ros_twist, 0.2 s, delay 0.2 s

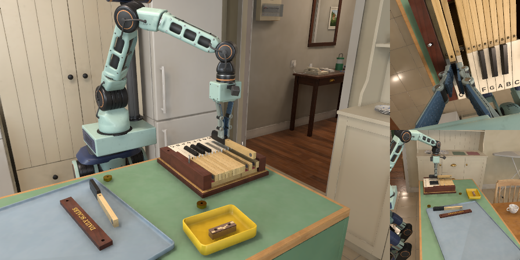R 464 257 117, -1 0 -100, -1 -100 0, 10. Base. Camera 1254 -379 472, -79 52 -32, 55 84 0

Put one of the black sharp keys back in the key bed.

twist: {linear: {x: 0.000, y: -0.002, z: -0.026}, angular: {x: 0.00, y: 0.00, z: 0.00}}
gripper: {position: 0.000}
cmd_vel: {linear: {x: 0.000, y: 0.000}, angular: {z: 0.00}}
